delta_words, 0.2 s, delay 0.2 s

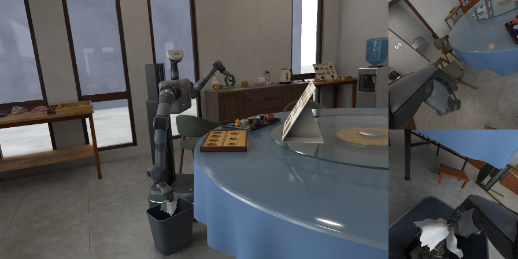R -221 872 1715, 14 98 14, 64 2 -77, 0, tips 16 41 124, 24 52 125, 6 48 125, -14 43 56. L 316 213 2614, -1 100 0, -98 -1 18, 22, tips 17 -28 123, 25 -66 125, 6 -66 124, -13 -40 67. Base. Camera 1212, -2 23 97, 100 7 0

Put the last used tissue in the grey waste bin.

R down 16 tipaway 0t507542476i498477488m500481487r500499501 L right 0 open 1t500500500i500500500m500500500r500500500 B500500500
